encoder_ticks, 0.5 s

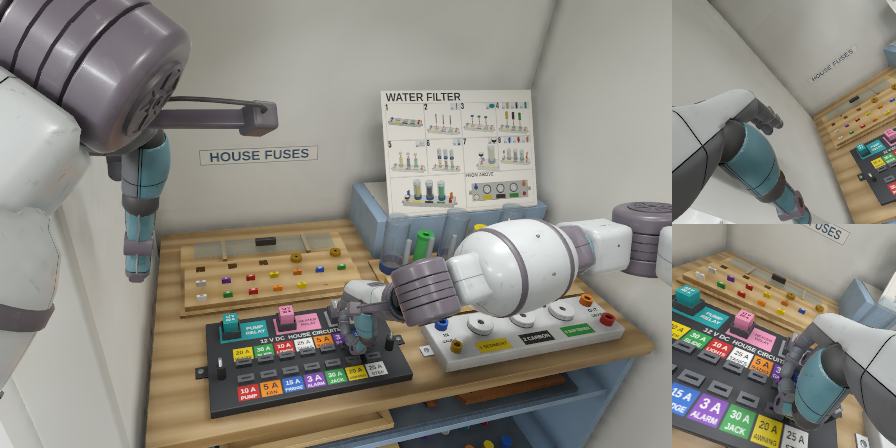R joints 98 32 -91 121 31 -89 106, 644 40 37, 8 17 -98, 98 -21 4, 0, tips 24 46 133, 29 66 135, 9 55 80. L joints 79 72 -14 134 68 -95 38, 572 359 411, 25 9 -96, -97 9 -24, 119, tips 22 14 152, 30 -130 154, 6 -130 154. Torso joints 452. Base. Camera 132 363 650, 75 -40 -52, -43 -90 7
3163,2409,1017,3424,2406,1038,3250,0,24,46,133,29,66,135,9,55,80,2945,2863,1891,3571,2821,967,2482,119,22,14,152,30,-130,154,6,-130,154,452,0,0,2048

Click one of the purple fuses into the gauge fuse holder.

3157,2406,1011,3416,2400,1042,3249,1,26,60,126,30,53,128,9,55,79,2948,2860,1889,3568,2820,966,2480,119,22,14,152,30,-130,154,6,-130,154,451,0,0,2048
